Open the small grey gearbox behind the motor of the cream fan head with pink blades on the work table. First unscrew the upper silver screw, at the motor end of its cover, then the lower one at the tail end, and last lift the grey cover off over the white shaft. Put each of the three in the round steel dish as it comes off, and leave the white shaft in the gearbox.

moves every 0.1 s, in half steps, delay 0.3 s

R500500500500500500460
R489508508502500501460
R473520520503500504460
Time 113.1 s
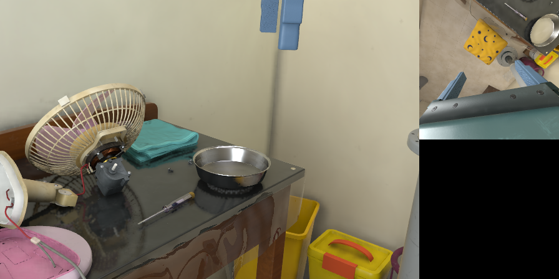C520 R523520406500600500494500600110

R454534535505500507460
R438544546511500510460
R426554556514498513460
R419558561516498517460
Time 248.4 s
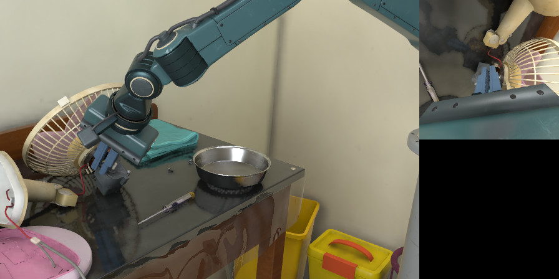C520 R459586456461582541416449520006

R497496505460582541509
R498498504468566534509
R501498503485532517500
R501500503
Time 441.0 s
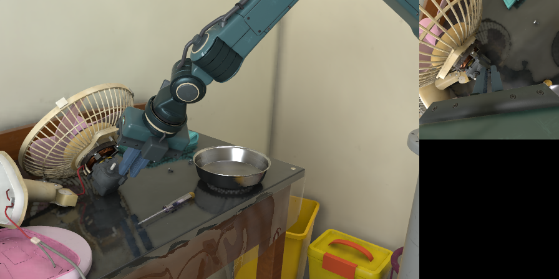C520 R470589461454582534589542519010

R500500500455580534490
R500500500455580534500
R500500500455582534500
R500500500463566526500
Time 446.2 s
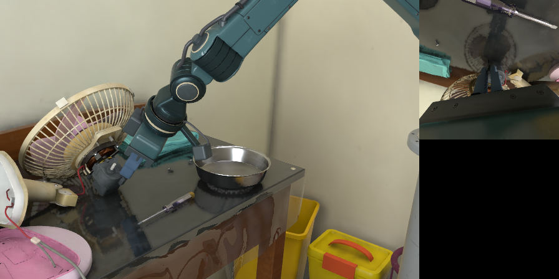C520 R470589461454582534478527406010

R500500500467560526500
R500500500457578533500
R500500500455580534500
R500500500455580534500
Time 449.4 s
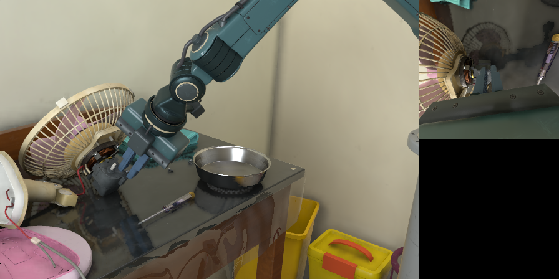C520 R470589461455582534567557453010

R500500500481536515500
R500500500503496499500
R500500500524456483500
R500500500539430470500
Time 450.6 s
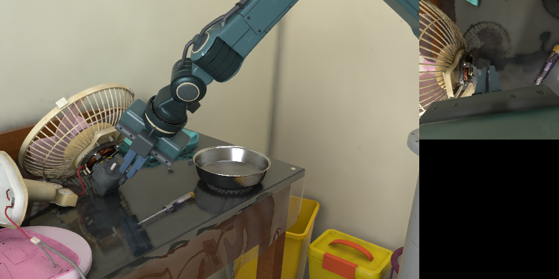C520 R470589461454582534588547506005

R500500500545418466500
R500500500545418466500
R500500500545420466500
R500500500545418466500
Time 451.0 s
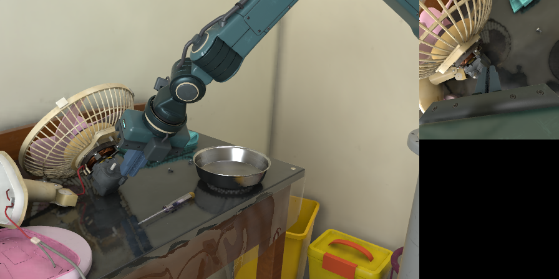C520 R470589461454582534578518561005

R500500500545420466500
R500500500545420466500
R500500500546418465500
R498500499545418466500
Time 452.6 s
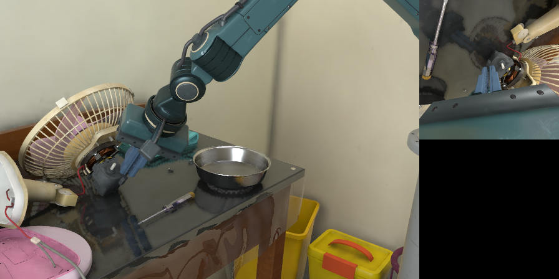C520 R470589461454582534413467463005

R500500500545418466500
R500500500543422467500
R500500500528448478500
R500500500513478491500
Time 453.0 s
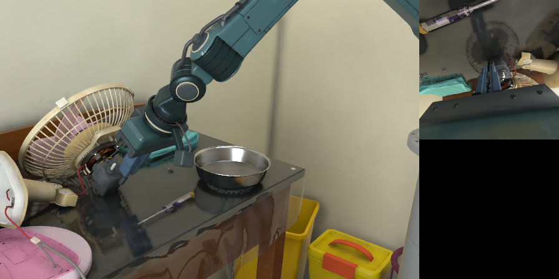C520 R470589461454582534447506415005

hold
hold
R500500500500500500510
R500500500500500500505
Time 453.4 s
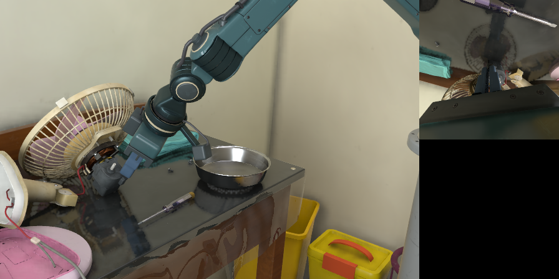C520 R470589461454582534477526406005

hold
hold
R500500500496504503500
R500500500483530512500
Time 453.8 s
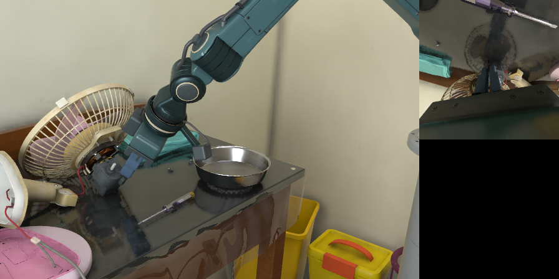C520 R470589461454582535477527406013

R500500500466560524500
R500500500457576533500
R500500500457580535500
R500500500455582534500
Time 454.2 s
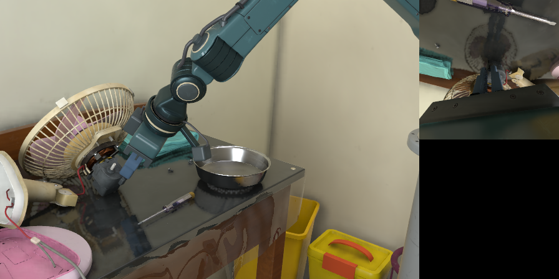C520 R470589461454582534462517409010

R500500500455580534500
R500500500454582535500
R500500500455582534500
R500500500455582534500
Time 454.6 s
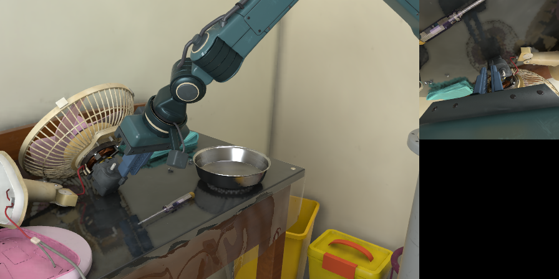C520 R470589461454582534419478446010

R500500500455580534500
R500500500455580534500
R500500500455582534500
R500500500455582534500
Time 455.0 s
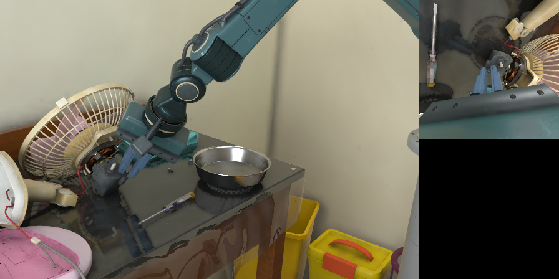C520 R470589461454582535415449509010

R500500500454582535500
R500500500454582535500
R500500500455582534500
R500500500455580534500
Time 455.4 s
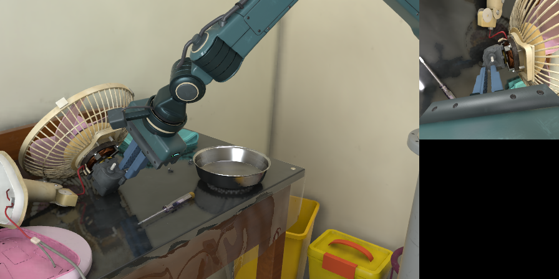C520 R470589461454582534459446573010

R500500500455580534500
R500500500455580534500
R500500500455580534500
R500500500455580534500
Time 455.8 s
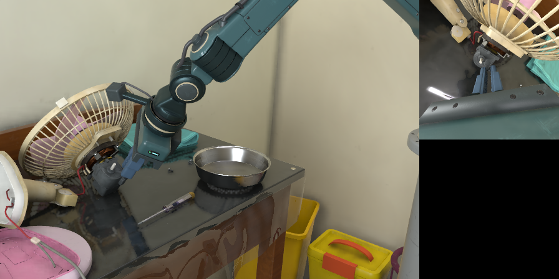C520 R470589461454582534513468594010

R500500500455582534500
R500500500455582534500
R500500500455580534500
R500500500455580534500
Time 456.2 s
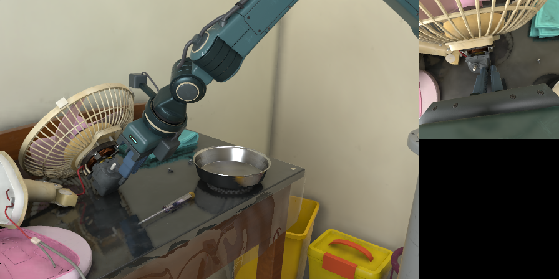C520 R470589461454582534567507574010

R500500500454582535500
R500500500455582534500
R500500500455582534500
R500500500455580534500
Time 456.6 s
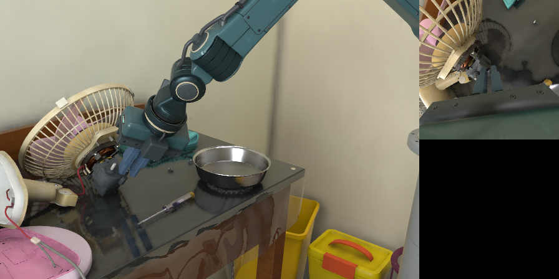C520 R470589461454582534589542518010

R500500500455580534490
R500500500455582534500
R500500500455582534500
R500500500464566529500
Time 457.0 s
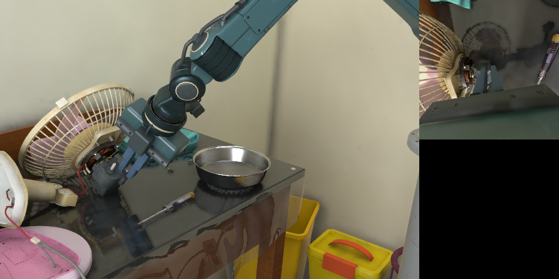C520 R470589461454582534568557453010

R500500500481536515500
R500500500503496499500
R500500500525456481500
R500500500539430470500
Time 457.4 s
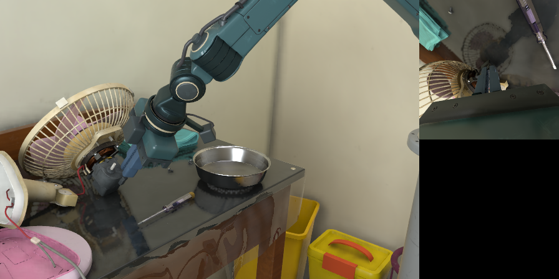C520 R470589461454582534521547415005

R500500500545420466500
R500500500545420466500
R500500500545418466500
R500500500546418465500
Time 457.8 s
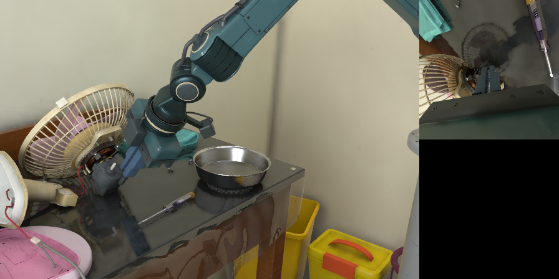C520 R470589461454582534554556437005

R500500500546418465500
R500500500545418466500
R500500500545418466500
R500500500545418466500
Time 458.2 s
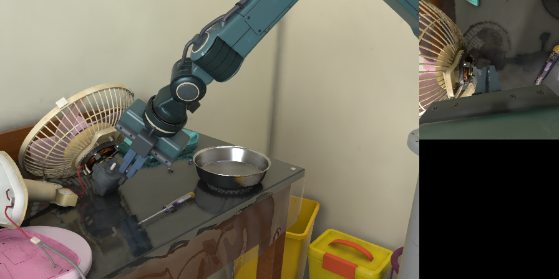C520 R470589461454582535587549498005

R500500500545418466500
R500500500545418466500
R500500500546418465500
R500500500545420466500
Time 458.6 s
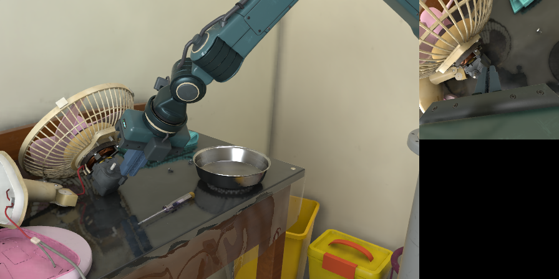C520 R470589461454582534578519560005

R500500500545420466500
R500500500545418466500
R500500500545418466500
R500500500545418466500
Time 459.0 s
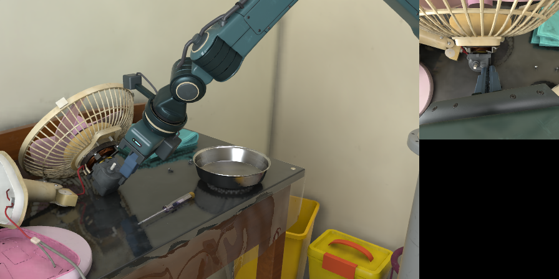C520 R470589461454582534530478593005

R500500500545420466500
R500500500546418465500
R500500500545420466500
R500500500545420466500
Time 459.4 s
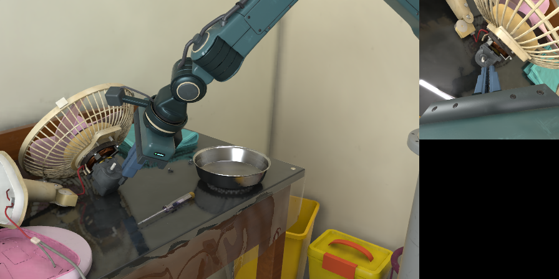C520 R470589461454582534461447575005

R500500500545418466500
R500500500546418465500
R500500500545418466500
R500500500545418466500
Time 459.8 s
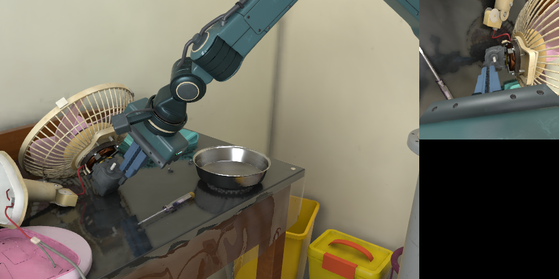C520 R470589461454582534418446520005

R500500500545418466500
R500500500547418467500
R500500500547418467500
R501500498545418466500
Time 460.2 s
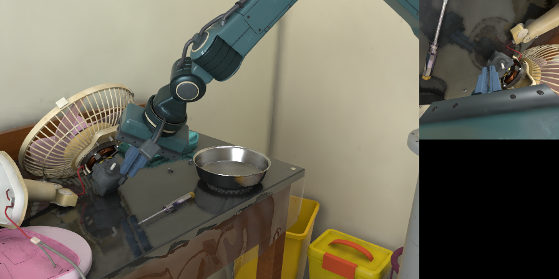C520 R470589461454582534413467463005

R500500500545418466500
R500500500543422467500
R500500500530448479500
R500500500513478491500
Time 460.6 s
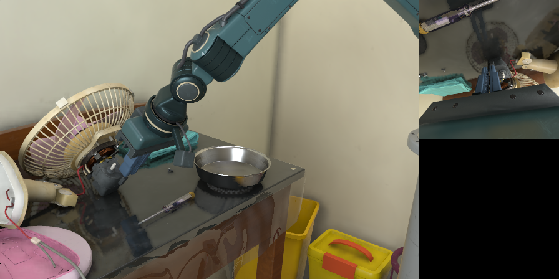C520 R470589461454582534447505415005

hold
hold
R500500500500500500510
R500500500500500500505
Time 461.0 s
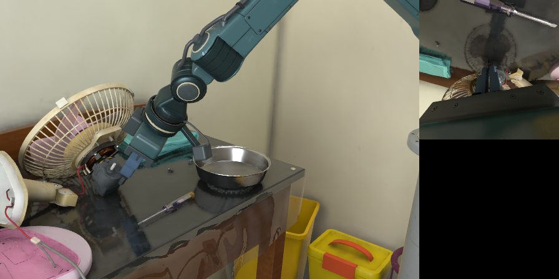C520 R470589461454582534477526406005

hold
hold
hold
hold
R500500500497504501500
